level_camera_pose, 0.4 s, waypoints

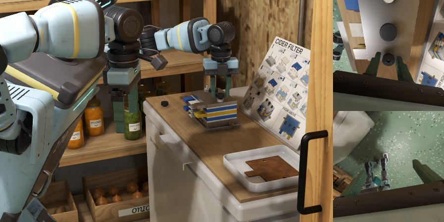R -100 445 1144, 0 100 0, -17 0 -99, 110. L 164 616 1776, -1 100 0, 100 1 9, 37. Base. Camera 748, -1 35 94, 100 3 0
R475611536500600500483500401110 L541654694499600500600501509037 B500500500

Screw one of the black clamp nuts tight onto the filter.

L541654694499600500581501559000
